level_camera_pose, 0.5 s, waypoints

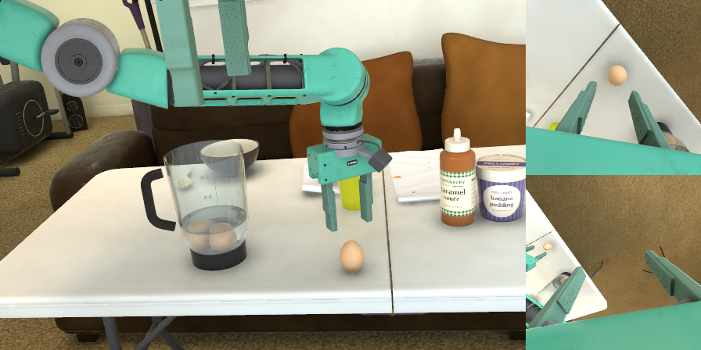R -54 103 550, 0 100 0, -32 0 -95, 104. L 93 446 942, 0 100 0, -93 0 -36, 54. Base. Camera 530, -4 34 94, 99 11 0
R486526388500600500468500405104 L523612486500600500407500464054 B500500500

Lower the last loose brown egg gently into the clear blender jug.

L523621483500600500407500464054
